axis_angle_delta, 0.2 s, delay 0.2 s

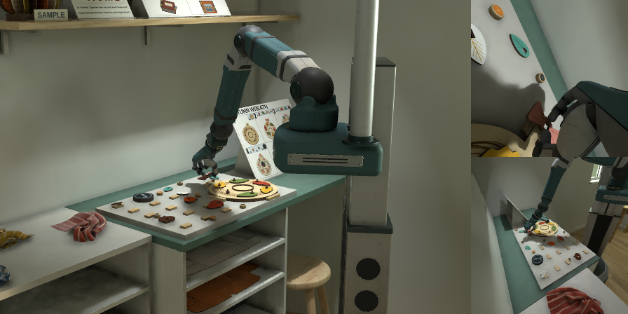R 428 -517 52, -19 -32 -93, 89 -45 -3, 9, tips 18 30 107, 18 62 108, 6 44 64. Base. Camera 65 1711 676, 11 -96 -24, -99 -12 0

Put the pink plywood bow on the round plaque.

position: -2.1 -1.7 -0.5; rotation: 0.32 0.04 -0.95 3.2; gripper: 0.0; thumb: -0.1 0.2 -0.2; index: 0.1 -0.4 -0.2; middle: 0.0 0.0 0.0
base: 0.0 0.0 0.0
